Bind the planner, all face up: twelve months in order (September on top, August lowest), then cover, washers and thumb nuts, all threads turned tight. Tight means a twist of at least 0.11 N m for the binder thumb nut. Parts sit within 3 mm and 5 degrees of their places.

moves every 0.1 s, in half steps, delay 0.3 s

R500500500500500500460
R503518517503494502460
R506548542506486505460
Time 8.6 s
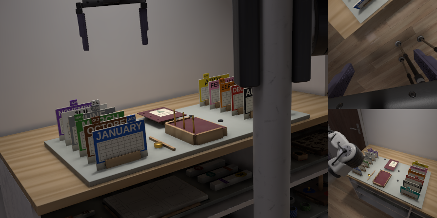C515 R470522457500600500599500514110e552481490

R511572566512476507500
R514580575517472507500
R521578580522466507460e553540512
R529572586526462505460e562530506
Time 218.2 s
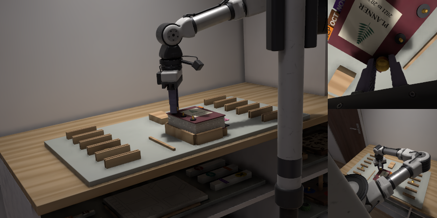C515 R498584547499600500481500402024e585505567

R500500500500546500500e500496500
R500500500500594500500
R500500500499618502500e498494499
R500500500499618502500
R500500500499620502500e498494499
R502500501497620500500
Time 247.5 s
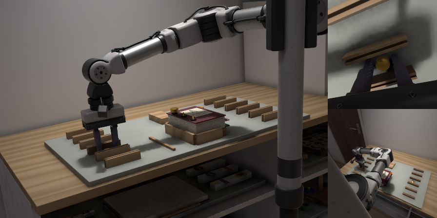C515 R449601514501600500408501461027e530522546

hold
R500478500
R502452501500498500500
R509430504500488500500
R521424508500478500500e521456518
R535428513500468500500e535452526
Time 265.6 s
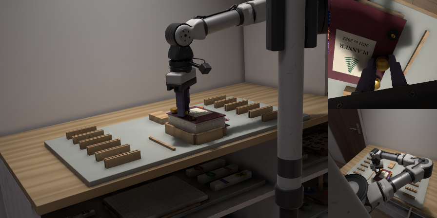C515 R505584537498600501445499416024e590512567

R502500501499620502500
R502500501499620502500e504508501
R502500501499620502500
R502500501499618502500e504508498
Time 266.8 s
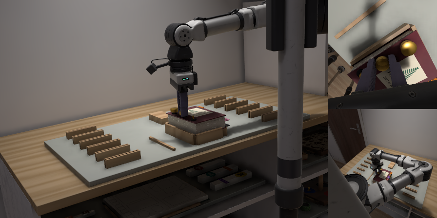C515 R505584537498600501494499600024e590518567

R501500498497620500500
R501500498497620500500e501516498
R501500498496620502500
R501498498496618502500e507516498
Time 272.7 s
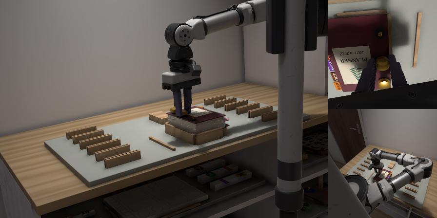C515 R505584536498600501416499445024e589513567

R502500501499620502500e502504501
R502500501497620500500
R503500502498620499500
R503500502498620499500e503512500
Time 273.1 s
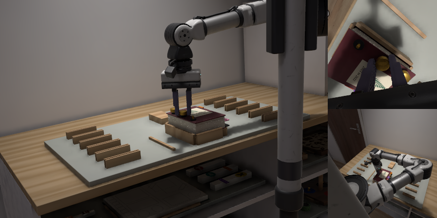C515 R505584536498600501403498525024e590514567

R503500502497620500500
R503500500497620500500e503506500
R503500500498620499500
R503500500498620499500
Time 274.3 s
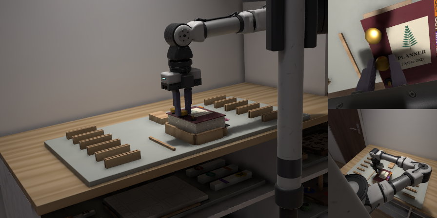C515 R505584537498600502593501537024e590521567

R500498497499574502510
R500498497499542502507
hold
hold
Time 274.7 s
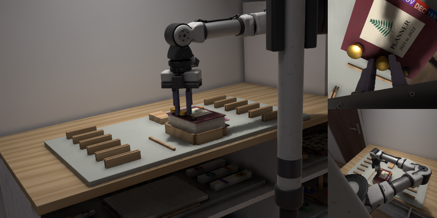C515 R505584537499600501592502460024e591524567

R501500498500500500500
hold
R500500500500492500500
R500500500500454500500
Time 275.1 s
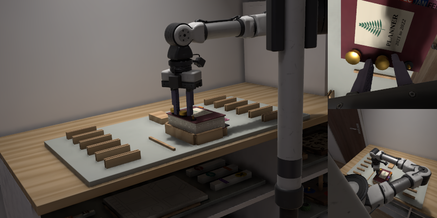C515 R505584537498600501583502444034e591526566

R500500500502412501500e500482500
R500500500503386500500
R499500502503380500500
R499500502501380498500e499482502
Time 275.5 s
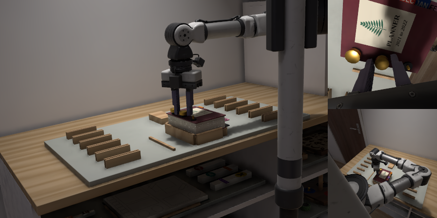C515 R505584537498600500589502454031e591526567

R502500501501382498500
R500498500501380498500
R501500498501380498500e499482502
R500500500503380500500
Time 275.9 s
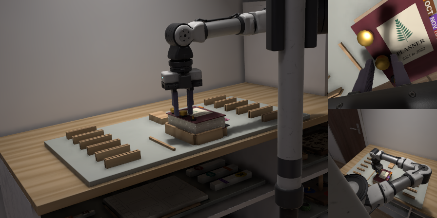C515 R505584537498600501595502532031e591522567

R500500500503380500500
R500500500501382498500e500488500
R500500500501382498500
R500500500501380498500e500484500
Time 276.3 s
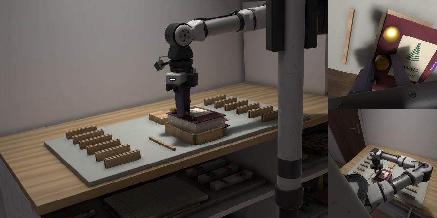C515 R505584537498600501539500592031e590518567

R500500500501380498500
R499500502503380500500e500486500
R500500500502380501500
R500500500500380500500e500488500
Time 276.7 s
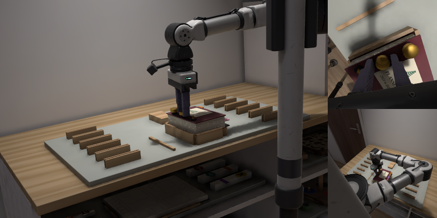C515 R505584537498600501459499591031e590516567

R500500500501382498500
R500500500503382500500
R500500500503380500500e500492500
R500500500503380500500e502486501
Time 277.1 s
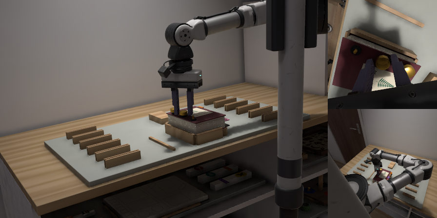C515 R505584537498600500405498530031e590514567

R500500500501380498500
R500498500501382498500e500488500
R500502500501384498500
R500500500502402501500e500492500
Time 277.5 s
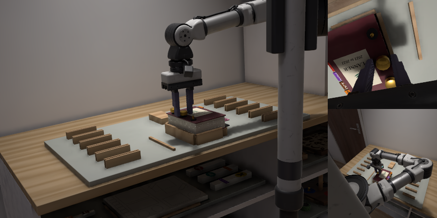C515 R505584537498600501414499450031e589512567

R500498500500424500500
R500500500500458500500
R500502500500484500500
hold
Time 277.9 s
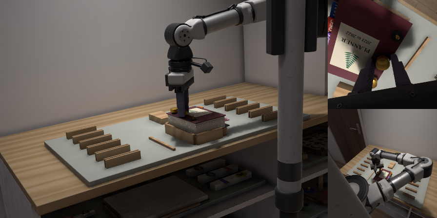C515 R505584537498600501474500403031e589511567

R500500500500500500469
hold
R500500500
hold
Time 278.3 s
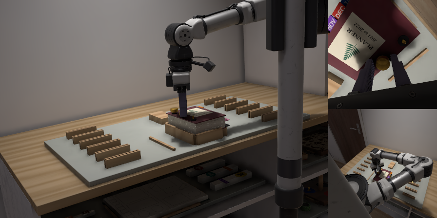C515 R505584537498600501493500400031e589510567

hold
hold
R500500500500546500500
R500500500499592502500e502504501
R500500500499618502500
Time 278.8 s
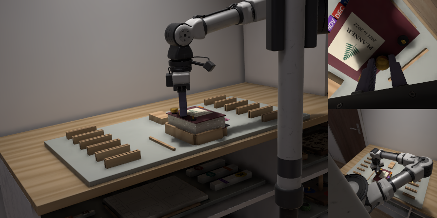C515 R505584537498600500493500400024e589510567

R500500500497620500500e502504501
R502500501497620500500
R502500501497620500500e503506500
R502500501499620502500
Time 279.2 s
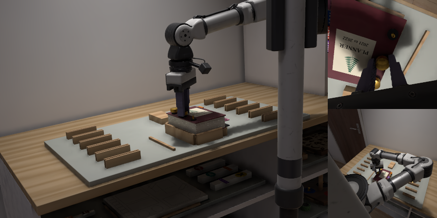C515 R505584537498600501445500416024e589511567

R500500500499620502500
R502500501499618502500e504510501
R502500501499620502500
R502500501499620502500e506506499
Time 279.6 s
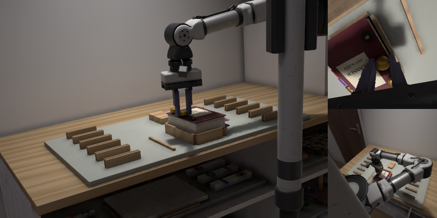C515 R505584537499600501401499485024e589513567

R502500501497620500500
R502500501499620502500e503510500
R502500501499620502500e504508498
R503500500497620500500
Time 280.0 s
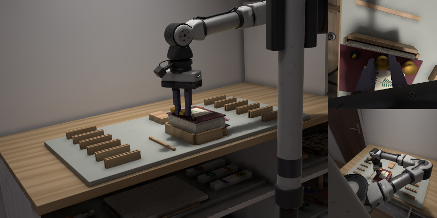C515 R505584537498600501422498563024e590515567

R503500500497620500500e503508500
R503500500497618500500
R503500500497618500500
R503500500497620500500e504516498
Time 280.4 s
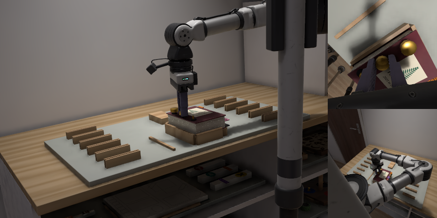C515 R505584537498600501494499600024e590517567

R501500498497620500500
R501500498496620502500e504514498
R501500498496620502500
R501498498498618503500e504514498
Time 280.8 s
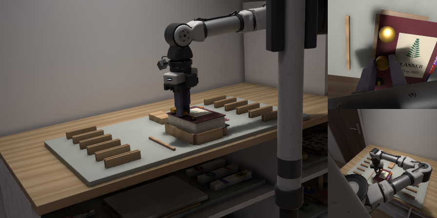C515 R505584537498600501570500571024e590520567

R500498500499608502500
R500500500499570502500
R502500501
R502500501500506500500
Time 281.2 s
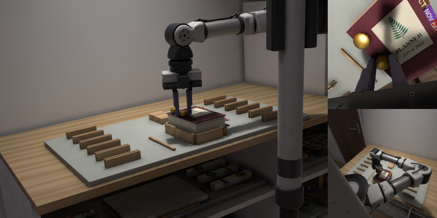C515 R505584537498600501600502497025e591523567

hold
hold
hold
hold
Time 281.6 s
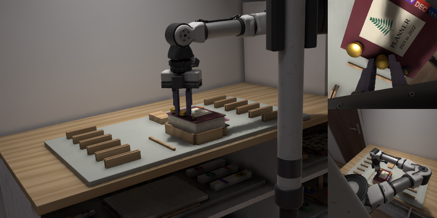C515 R505584537498600500594502467024e591525567

R502500501501500498510
R502500501501500498507
hold
hold
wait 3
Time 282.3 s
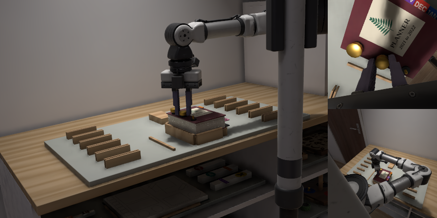C515 R505584537498600501594502467025e591525567

hold
R500484500
R502470501500500500507
R510466510500498500500
R519476521
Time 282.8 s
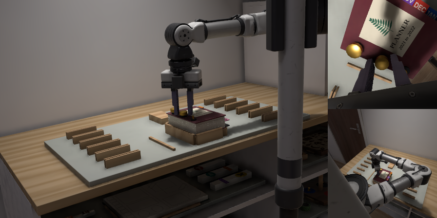C515 R505584537498600501594502467031e591524567

R534484538500490500500e547484497
R548488553500482500500e565484493
R561492569500472500500e581488488
R569498578500466500500e587492482
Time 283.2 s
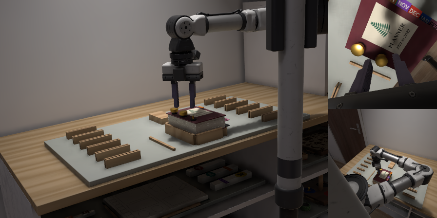C515 R507578539498600501595502468038e593522567

R574504585500462500500
R573510586500460497500
R573512586500460497500
R572516585500460497500
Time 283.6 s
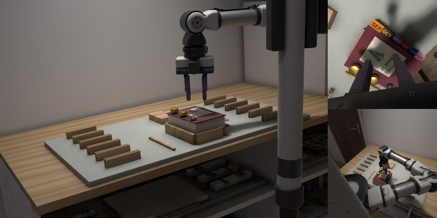C515 R518577552498600501599502485038e608519565

R574518585498460499500e556498474
R573522583498460499500e547498477
R573524583500460500500e545502476
R571528579502460501500e535508479
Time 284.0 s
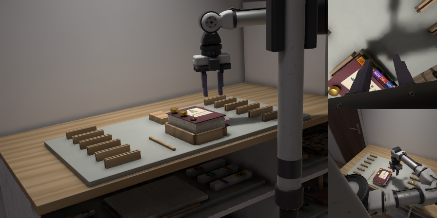C515 R533579569499600500599501512038e623520560

R565530573503466500500
R555532563501472498500
R541530545501484498500
R526526529500492500500
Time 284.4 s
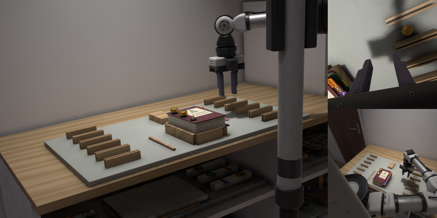C515 R547584586499600499592502539038e632521555

R512516514
R505506506
hold
hold
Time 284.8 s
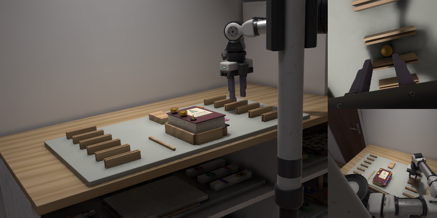C515 R556590596499600499586501551038e635523553

hold
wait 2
R502514501
R503528502
R504542501502500501500e500516497
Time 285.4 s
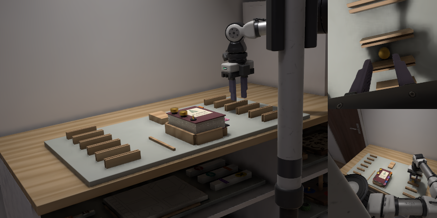C515 R557591597499600499586501551038e635524553

R503544500
R503536500
R500526500
R500514500
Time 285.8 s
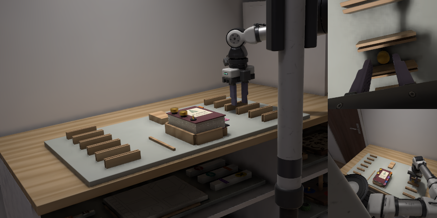C515 R557597597499600500586501551038e635526553

hold
hold
hold
R499500502500500500462
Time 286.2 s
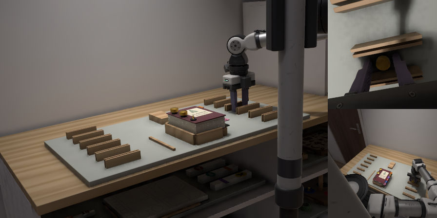C515 R558601597499600500586501551038e635529552

hold
R500500500
hold
hold
hold
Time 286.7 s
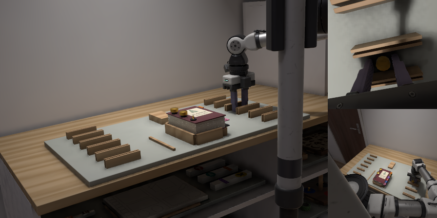C515 R557601597499600500586501551027e635529552

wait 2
R500478500
R498454499500494500500
R493434490500476500500
R485430477500454500500e502456504
R478436466500426500500e498456506
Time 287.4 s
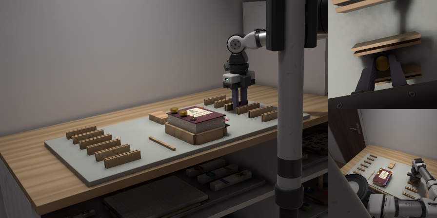C515 R557599597498600500586501552024e635528552

R472446460500406500500e495460506
R467456453500396500500
R465462449500394500500
R464468444500394500500e487484508
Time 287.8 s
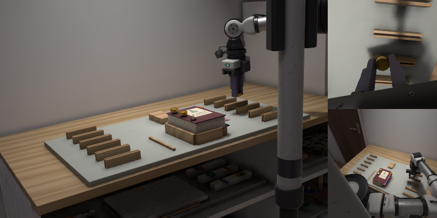C515 R554585592499600500560501580024e636521553

R463474443500394500500e486482509
R461478442500392500500e483486510
R459482440500392500500e479490512
R461484442502394501500e481492513
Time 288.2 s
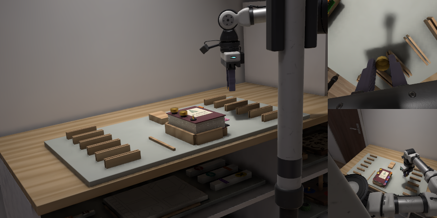C515 R547578581499600500490500599024e634516554

R462486440502394501500e475494514
R461486439502394501500e472492514
R460496436500394500500e467498518
R459494440500394500500e463496517
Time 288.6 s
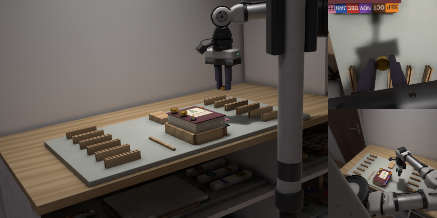C515 R540574569499600501425499566024e630514557

R461492439500394500500e461496519
R461496439503392500500e457498518
R461496439503392500500e451498519
R461500439500394500500e447502518
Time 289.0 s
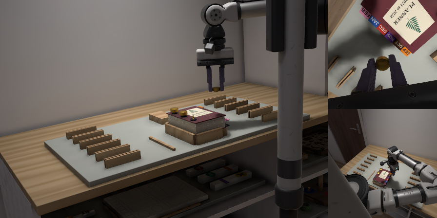C515 R532573557499600500400499497024e623512560

R459498440500394500500e445500517
R458502439500394500500e441500516
R459502440502396501500
R459502440500408500500
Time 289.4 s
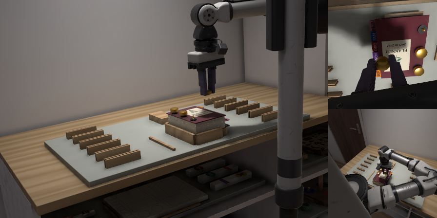C515 R524572544499600501429500430024e614512563

R463504443500426500500
R468506452500454500500
R476506465500476500500
R487504481
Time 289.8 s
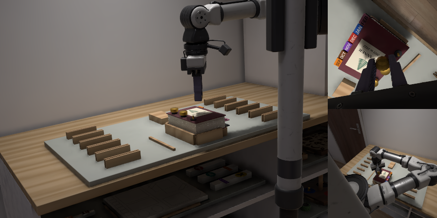C515 R516573532498600501490500401024e601512566

hold
hold
hold
hold
